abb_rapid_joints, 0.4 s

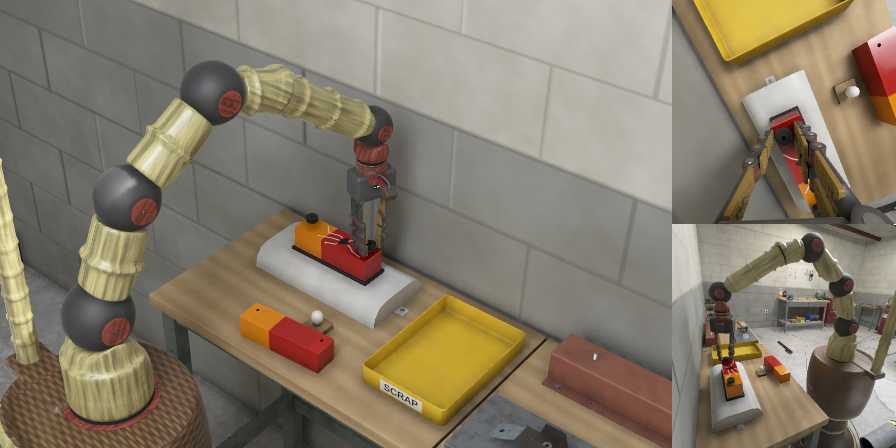R joints 3 22 21 81 0 56 -78, 665 -37 138, -1 -1 -100, -96 27 0, 34. Torso joints 141. Camera -635 -1319 1460, 56 60 -57, 73 -68 0
MoveAbsJ [3.3,22.0,20.8,81.2,-0.4,56.0,-77.6], vmax, fine, tool0;
g_MoveTo 33.8;
Set_torso [141.2];

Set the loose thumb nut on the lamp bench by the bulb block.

MoveAbsJ [3.4,22.0,21.0,80.9,0.1,56.4,-20.3], vmax, fine, tool0;
